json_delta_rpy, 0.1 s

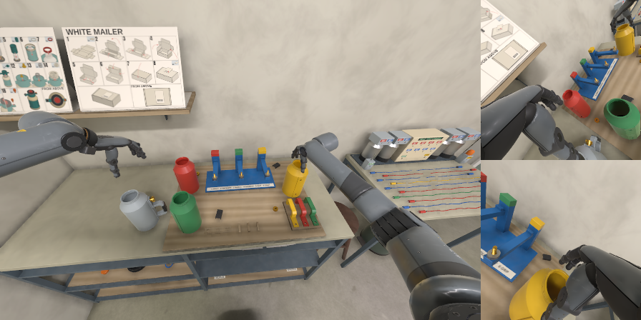R 725 -357 233, 0 0 -100, 100 2 0, 92, tips 17 -7 123, 29 101 124, 6 101 125, -17 101 121. L 590 345 405, 0 0 -100, -90 43 0, 87, tips 17 5 124, 28 -99 125, 6 -99 125, -17 -99 121. Base. Head -5 41. Camera 134 -7 794, 75 -6 -66, -9 -100 0

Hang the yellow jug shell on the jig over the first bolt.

{"right": {"position": {"x": 0.2, "y": -0.2, "z": -2.6}, "grip": 0.95}}
